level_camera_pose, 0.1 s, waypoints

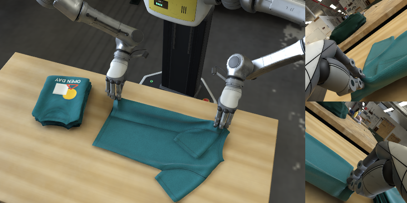R -143 1023 788, -11 92 -36, -29 -38 -88, 0, tips 18 44 134, 26 52 135, 7 53 136, -11 51 131. L 250 1022 657, -12 92 -37, 29 39 87, 0, tips 17 -43 135, 27 -56 136, 6 -55 137, -11 -51 131. Base. Camera 1908, 0 80 60, 100 0 0
R464756447489592464471462412000t500500500i500500500m500500500r500500500 L563755414488592463529539587000t500500500i500500500m500500500r500500500 B500500500

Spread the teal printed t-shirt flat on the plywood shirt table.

R466763451487591460471458414000t505538478i492478489m498486492 L564763418488593466530536589000t506458477i493525488m500514492
